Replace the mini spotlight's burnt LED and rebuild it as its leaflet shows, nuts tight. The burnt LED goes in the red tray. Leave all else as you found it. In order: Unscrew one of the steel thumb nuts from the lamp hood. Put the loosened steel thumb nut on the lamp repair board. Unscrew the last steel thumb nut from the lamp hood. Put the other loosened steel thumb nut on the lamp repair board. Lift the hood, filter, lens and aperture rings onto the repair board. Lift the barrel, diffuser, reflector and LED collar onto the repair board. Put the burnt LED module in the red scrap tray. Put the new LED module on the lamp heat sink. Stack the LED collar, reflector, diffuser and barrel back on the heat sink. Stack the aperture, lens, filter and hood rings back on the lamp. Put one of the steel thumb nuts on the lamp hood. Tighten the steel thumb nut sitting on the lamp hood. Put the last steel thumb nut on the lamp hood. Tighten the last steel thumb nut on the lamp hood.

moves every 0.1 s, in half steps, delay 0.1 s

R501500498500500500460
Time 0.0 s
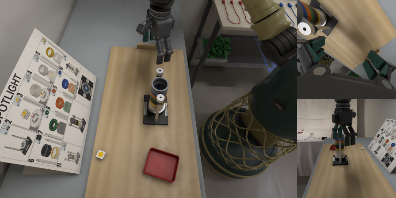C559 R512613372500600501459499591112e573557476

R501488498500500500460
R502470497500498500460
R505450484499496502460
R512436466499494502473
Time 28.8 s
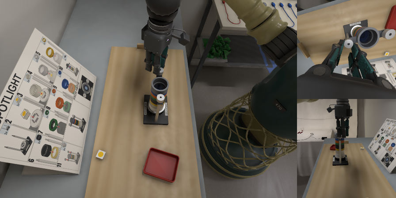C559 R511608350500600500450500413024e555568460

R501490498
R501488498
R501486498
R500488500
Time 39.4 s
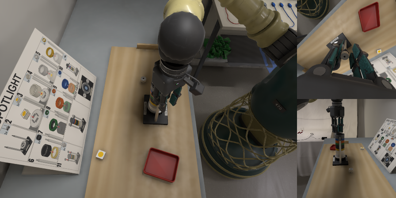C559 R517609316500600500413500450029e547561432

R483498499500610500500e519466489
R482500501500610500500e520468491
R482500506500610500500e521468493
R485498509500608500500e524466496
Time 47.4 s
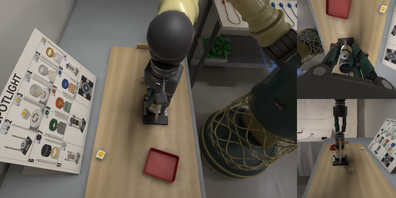C559 R512609316501600501412500548030e552553429

R493498509500576500500e518476499
R498498503500530500488
R502500497500472500500
R509500489502422501500e482526501
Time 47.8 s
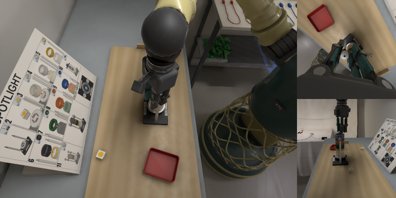C559 R510609318501600500450500587024e555548429

R514498488499398502500e475534503
R517500491499390502492e477534507
R518500494500388500500e478534505
R520500498500390500500e478536508
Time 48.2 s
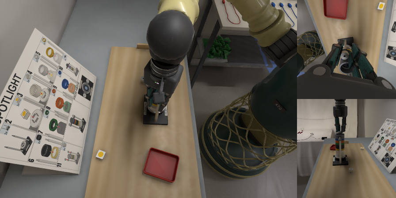C559 R513609316500600500406499535024e551554429

R520500501500390500500e480536512
R519500505500392500500e483534515
R518500509500392500500e485534516
R516500512500394500507e485534516
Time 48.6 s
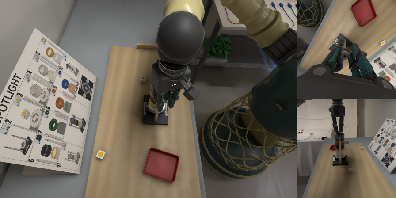C559 R517609316499600501412499453024e547561431

R510498510498424499500
R503498505500468497510
R500500497501520498506
R493500489500570500500e508478486
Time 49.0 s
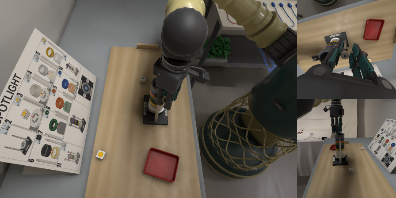C559 R518609318500600500449500414034e545566434

R490502487500600500500e512472484
R486500489500608500500e514468483
R482498493500610500500e516468487
R483498496500610500500e517468488
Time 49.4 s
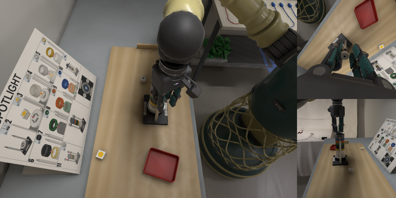C559 R516609316500600500407500462030e547560431

R482498501500610500500e519468489
R482500506500610500500e521466493
R484500510500610500500e522466498
R487498510500608500500e525466497
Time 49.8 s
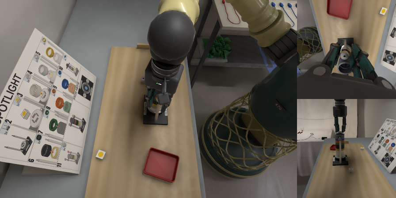C559 R512609316500600501410500544030e551553429

R491498508500584500500e520474498
R496498505500540500500
R499500502500510500500
R500500500
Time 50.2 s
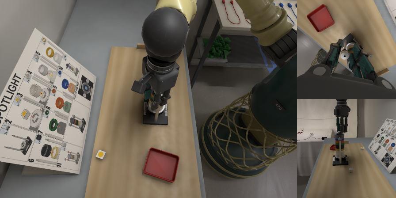C559 R510609318500600500450500587030e555548429

hold
R504498495500474500487
R509500492500430500500e483522502
R513500487500400500500e476534504
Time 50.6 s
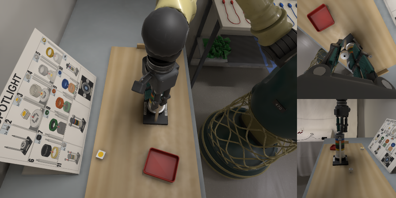C559 R510609317500600500444500583026e555548429

R516500490500390500500e476536504
R519500492499390502500e478534508
R520500498499390502493e478534511
R520500501500390500500e480536512
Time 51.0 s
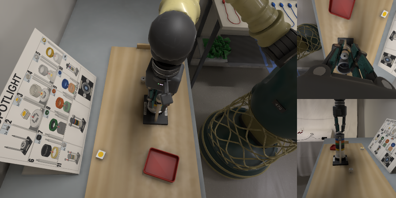C559 R513609315500600501402499518024e550556429

R519500505500390500500e483534512
R517500508498392499500e485532516
R516500512501394498500e485534516
R511500512501416498507
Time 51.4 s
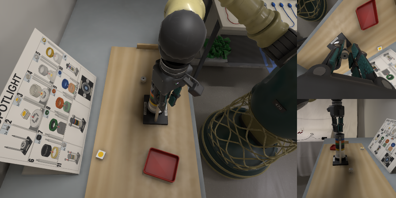C559 R517609316499600500421499439024e546563433

R505500507501458498500
R501500498501510498510
R495500491501562498506e507482491
R490500487500594500500e511474486
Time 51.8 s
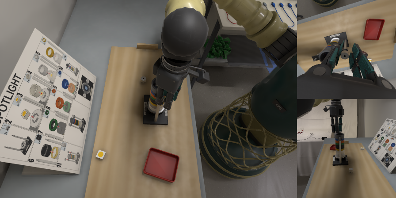C559 R518609318500600500445500417034e545566434

R486500489500606500500e514470486
R482498493500610500500e516468487
R483498496500610500500e517466488
R483500499500608500500e519466489
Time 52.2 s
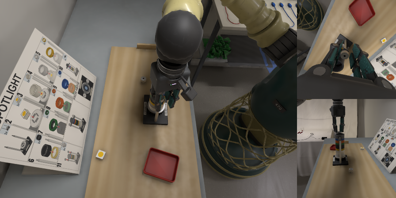C559 R515609316500600500402500479030e548559431

R482500503500608500500e521468493
R484498507500610500500e522468495
R486498512500610500500e524466499
R491498511500592500497e521470499
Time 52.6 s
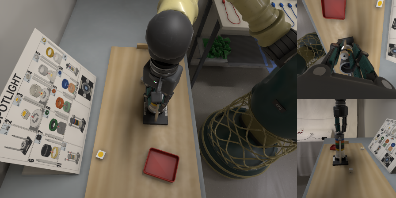C559 R511609316500600500419500558030e552552429

R497498507500548500500
R500500500500496500488
R505500491500442500500
R513500487500404500500e476532501
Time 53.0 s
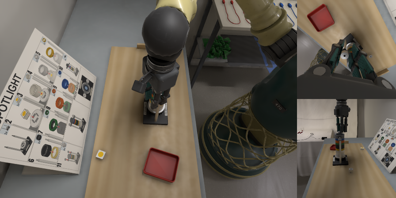C559 R510609318500600500446500584024e555548429

R514500488500390500500e473540504
R517500491500390500493e477536507
R519500495499390502500e480534509
R520500501498390499500e482534513
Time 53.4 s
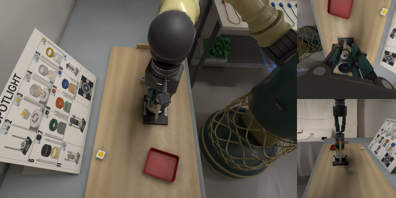C559 R513609315500600501403500523024e550555429

R520500503498390499500e482536513
R518500507500392500500e482536513
R517500511500394500500e485534516
R514500511500408500507e488528516
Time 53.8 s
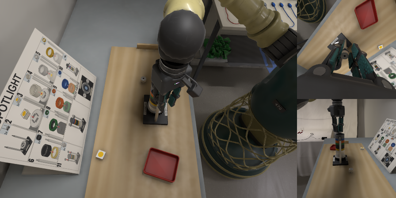C559 R517609316499600500418500443024e546563432

R507500508500448500500
R503500500501498498510
R496500492501552498506
R490500487500590500500e511474486
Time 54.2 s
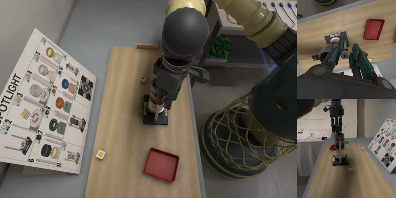C559 R518609318499600500447500415034e545566434

R486498489500606500500e512474484
R483498492498608499500e516470487
R483498496500608500500e517468488
R483498499500610500500e517468491
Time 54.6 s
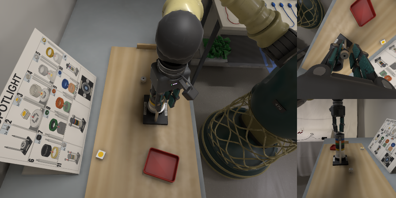C559 R515609315500600500403500474030e548560431

R483500502500610500500e519468492
R484500507500610500500e521468496
R486500512500610500500e524466499
R488498511500598500497e523468500
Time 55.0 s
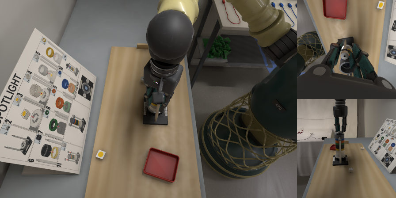C559 R512609316500600501417500556030e552553429

R495498506500558500500
R500500500500508500490
R505500494500450500500
R512500489500408500500e479530501
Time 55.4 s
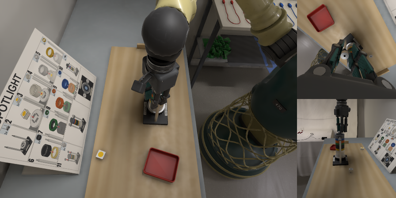C559 R510609318500600500448500586024e555548429

R514498488499394502500e473538504
R517498491500392500492e477536507
R519500495500390500500e479534507
R521500499500390500500e481534511
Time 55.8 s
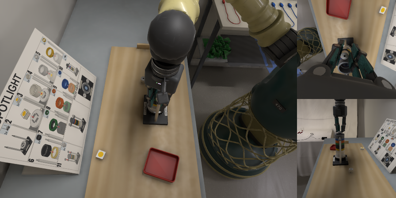C559 R513609315500600501404499527024e550555429

R520498503498390499500e483534515
R519498508498392499500e483534515
R517500511500394500500e485532516
R514498511501404498500e487530513
